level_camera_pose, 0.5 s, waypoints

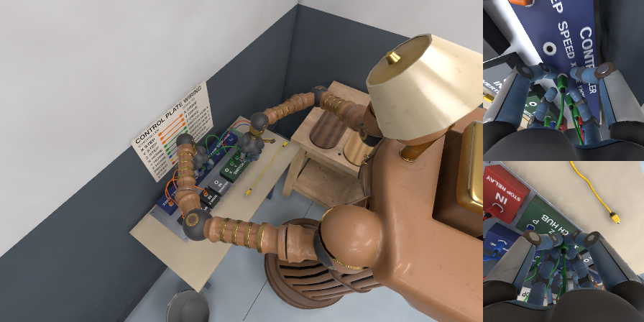R 14 1091 723, -20 98 -3, -60 -15 -78, 9, tips 0 -15 177, 15 0 178, 1 14 177, -14 0 177. L -231 1148 696, 13 98 13, -98 11 15, 43, tips 0 31 179, 31 0 179, 0 -31 179, -31 0 179. Base. Camera 1221, -1 84 54, 100 1 0
R503773431480598497440485422009t500500500i500500500m500500500r500500500 L442787424513598513402511515043t500500500i500500500m500500500r500500500 B500500500

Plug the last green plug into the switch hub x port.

R503773431480598497440485422000t500528479i459500465m499460467r540501467 L441773423513598513402511515043t500500499i501500501m500499500r499500500
